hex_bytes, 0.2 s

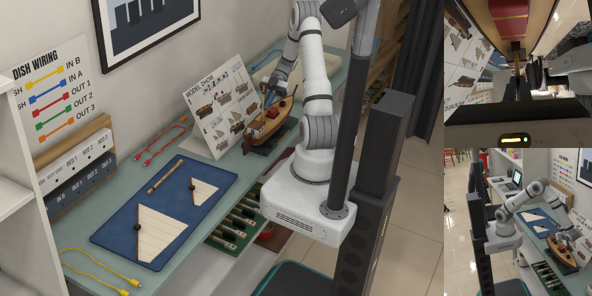R 168 1038 1726, -45 50 -74, 85 0 -52, 7. Base. Camera 1224, 0 58 81, 100 0 0

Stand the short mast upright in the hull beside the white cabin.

83480181E800800800FFF800800800
